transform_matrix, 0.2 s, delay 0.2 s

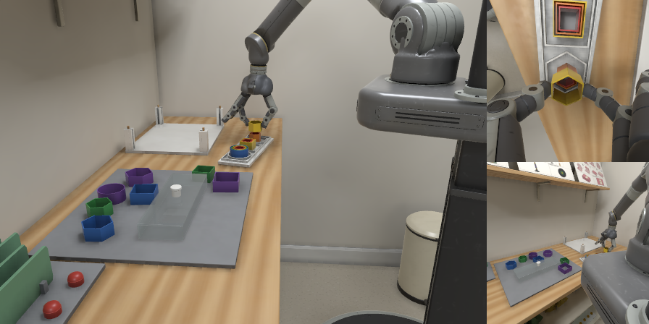R 619 -314 93, 5 0 -100, 99 14 5, 42, tips 0 -35 176, 30 109 169, 0 30 178, -30 109 169. Camera -11 1010 472, 43 -83 -35, -89 -46 -1
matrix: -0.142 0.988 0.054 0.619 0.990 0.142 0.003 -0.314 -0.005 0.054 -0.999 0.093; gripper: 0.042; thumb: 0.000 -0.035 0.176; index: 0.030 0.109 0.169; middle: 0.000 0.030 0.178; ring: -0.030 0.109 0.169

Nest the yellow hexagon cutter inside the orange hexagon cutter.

matrix: -0.142 0.989 0.046 0.620 0.990 0.142 0.007 -0.314 0.001 0.047 -0.999 0.077; gripper: 0.027; thumb: 0.000 -0.031 0.175; index: 0.030 0.115 0.165; middle: 0.000 0.024 0.177; ring: -0.030 0.115 0.165
